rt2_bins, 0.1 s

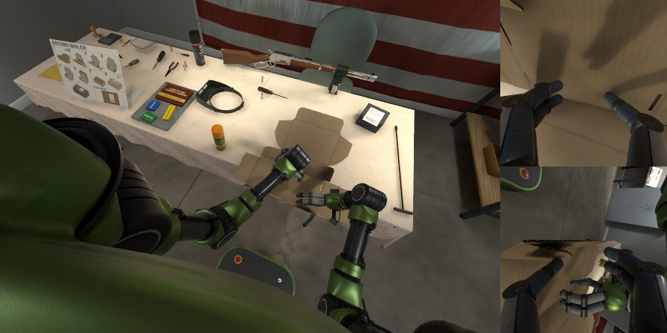R 422 -59 825, -15 85 -51, -31 45 84, 60, tips 0 -39 145, 12 38 146, -12 38 146. L 544 19 772, 23 -34 -91, 14 94 -31, 60, tips 0 39 146, 12 -38 147, -12 -38 147. Base. Head 24 60. Camera 91 26 1563, 46 20 -87, 41 -91 0

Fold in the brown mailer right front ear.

0 132 125 129 130 125 127 133 128 128 128 128 128 128 128 128 128 128 128 128 128 128 128 110 128 128 128 128 128 128 128 128 128 128 128 128 128 128
